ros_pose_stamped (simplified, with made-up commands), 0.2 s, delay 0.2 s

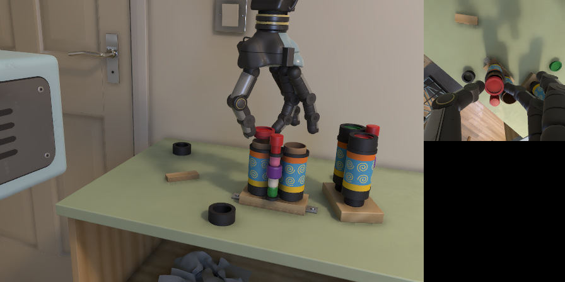R 708 -80 943, 0 1 -100, 79 -62 0, 38, tips 0 -32 176, 30 95 176, 0 30 178, -30 95 176. Camera -14 -318 1144, 86 42 -30, 44 -90 3
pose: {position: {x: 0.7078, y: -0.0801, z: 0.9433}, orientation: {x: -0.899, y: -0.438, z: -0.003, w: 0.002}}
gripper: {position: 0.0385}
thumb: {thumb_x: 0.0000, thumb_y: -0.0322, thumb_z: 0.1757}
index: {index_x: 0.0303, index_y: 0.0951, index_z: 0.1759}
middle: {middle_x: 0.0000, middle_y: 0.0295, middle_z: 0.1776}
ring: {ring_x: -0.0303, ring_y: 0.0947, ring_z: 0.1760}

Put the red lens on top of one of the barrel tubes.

pose: {position: {x: 0.7098, y: -0.0789, z: 0.9400}, orientation: {x: -0.898, y: -0.437, z: 0.050, w: -0.021}}
gripper: {position: 0.0237}
thumb: {thumb_x: 0.0000, thumb_y: -0.0265, thumb_z: 0.1742}
index: {index_x: 0.0303, index_y: 0.0950, index_z: 0.1760}
middle: {middle_x: 0.0000, middle_y: 0.0208, middle_z: 0.1754}
ring: {ring_x: -0.0303, ring_y: 0.0946, ring_z: 0.1761}
